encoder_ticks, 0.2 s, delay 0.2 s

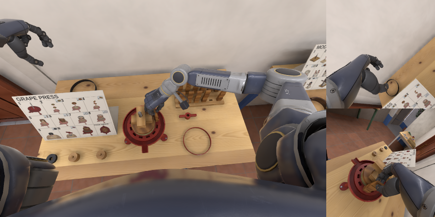R joints 33 63 -105 90 93 -51 -58, 369 10 226, 1 2 -100, -29 96 2, 5, tips 15 36 124, 23 56 125, 5 56 125, -10 43 56, -22 42 51. L joints 78 68 -53 110 72 -84 6, 470 339 516, 17 -4 -98, -96 21 -17, 52, tips 15 -13 124, 24 -80 126, 6 -80 125, -10 -40 66, -21 -39 60. Torso joints 806. Base. Head -5 65. Camera 94 -4 844, 42 -4 -91, -9 -100 0
2421,2760,855,3067,3110,1470,1391,5,15,36,124,23,56,125,5,56,125,-10,43,56,-22,42,51,2934,2821,1443,3303,2864,1094,2119,52,15,-13,124,24,-80,126,6,-80,125,-10,-40,66,-21,-39,60,806,0,0,2048,1990,2788

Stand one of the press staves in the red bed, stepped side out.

2417,2751,846,3059,3095,1478,1391,0,15,54,118,22,47,122,5,46,121,-10,44,56,-22,42,51,2934,2821,1443,3303,2864,1094,2119,52,15,-13,124,24,-80,126,6,-80,125,-10,-40,66,-21,-39,60,806,0,0,2048,1990,2788
